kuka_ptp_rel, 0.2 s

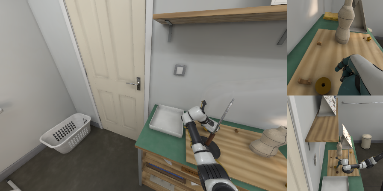R joints 39 24 67 -27 -100 125, 512 -570 64, 35 -35 -87, -70 -72 0, 44, tips 15 6 124, 15 87 126, 6 43 74, -10 40 66, -21 39 59. Torso joints 289. Base. Camera 123 -20 612, 85 -15 -51, -17 -99 1

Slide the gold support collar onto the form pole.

PTP_REL {A1 0.14, A2 -0.08, A3 -1.48, A4 0.11, A5 1.48, A6 0.98}
GRIP(44.3)
